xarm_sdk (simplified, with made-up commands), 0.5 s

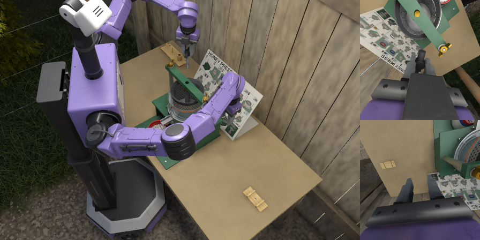R 545 -120 361, 0 0 -100, -48 88 0, 38. L 438 225 437, 0 0 -100, -90 43 0, 25. Base. Camera 258 -854 1394, 7 59 -80, 99 -14 -1
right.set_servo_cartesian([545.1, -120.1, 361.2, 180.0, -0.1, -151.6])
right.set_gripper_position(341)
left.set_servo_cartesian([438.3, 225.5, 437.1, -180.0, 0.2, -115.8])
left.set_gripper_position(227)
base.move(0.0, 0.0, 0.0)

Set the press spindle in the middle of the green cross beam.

right.set_servo_cartesian([544.9, -120.2, 361.3, 180.0, -0.1, -151.5])
left.set_servo_cartesian([428.4, 153.0, 468.2, -180.2, 0.4, -140.5])
left.set_gripper_position(0)
